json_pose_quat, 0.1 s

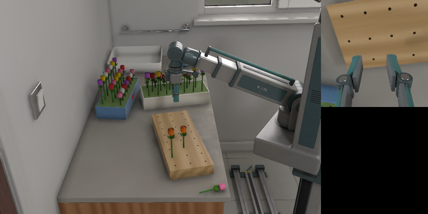R 528 273 194, 3 -3 -100, -64 77 -4, 34. Base. Camera -293 1513 983, 51 -70 -49, -82 -58 -3
{"arm": {"position": [0.528, 0.273, 0.194], "rotation": [0.008, -0.339, 0.941, -0.018], "gripper": 0.034}, "base": [0.000, 0.000, 0.000]}

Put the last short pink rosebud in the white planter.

{"arm": {"position": [0.470, 0.306, 0.172], "rotation": [0.015, -0.364, 0.931, -0.012]}}
